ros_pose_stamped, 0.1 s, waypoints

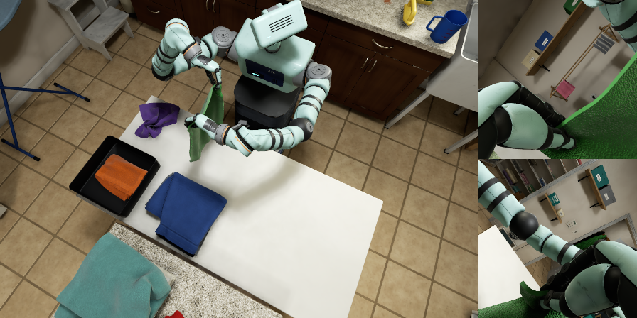R 435 -69 1241, 27 35 -89, 3 93 37, 0, tips 13 33 105, 18 42 105, 3 39 104. L 608 -69 1243, 7 -71 -71, -1 71 -71, 0, tips 13 -34 106, 18 -45 106, 4 -43 106. Base. Camera 926 254 2014, -34 -16 -93, -45 89 1
right_pose: {position: {x: 0.4353, y: -0.0691, z: 1.2409}, orientation: {x: 0.040, y: 0.973, z: 0.187, w: 0.133}}
right_gripper: {position: 0.0000}
right_thumb: {thumb_x: 0.0128, thumb_y: 0.0326, thumb_z: 0.1052}
right_index: {index_x: 0.0183, index_y: 0.0420, index_z: 0.1055}
right_middle: {middle_x: 0.0032, middle_y: 0.0394, middle_z: 0.1037}
left_pose: {position: {x: 0.6083, y: -0.0695, z: 1.2430}, orientation: {x: -0.017, y: 0.923, z: -0.383, w: 0.032}}
left_gripper: {position: 0.0000}
left_thumb: {thumb_x: 0.0132, thumb_y: -0.0339, thumb_z: 0.1060}
left_index: {index_x: 0.0185, index_y: -0.0450, index_z: 0.1064}
left_middle: {middle_x: 0.0039, middle_y: -0.0433, middle_z: 0.1058}
base: {forward: 0.0000, left: 0.0000, turn_left: 0.000}

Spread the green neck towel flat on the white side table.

right_pose: {position: {x: 0.4352, y: -0.0688, z: 1.2410}, orientation: {x: 0.037, y: 0.973, z: 0.186, w: 0.131}}
right_thumb: {thumb_x: 0.0189, thumb_y: 0.0725, thumb_z: 0.0796}
right_index: {index_x: 0.0142, index_y: 0.0156, index_z: 0.0890}
right_middle: {middle_x: 0.0049, middle_y: 0.0292, middle_z: 0.0966}
left_pose: {position: {x: 0.6082, y: -0.0692, z: 1.2431}, orientation: {x: -0.021, y: 0.924, z: -0.380, w: 0.032}}
left_gripper: {position: 0.0003}
left_thumb: {thumb_x: 0.0192, thumb_y: -0.0787, thumb_z: 0.0787}
left_index: {index_x: 0.0139, index_y: -0.0149, index_z: 0.0890}
left_middle: {middle_x: 0.0043, middle_y: -0.0296, middle_z: 0.0973}
base: {forward: 0.0000, left: -0.0001, turn_left: 0.000}
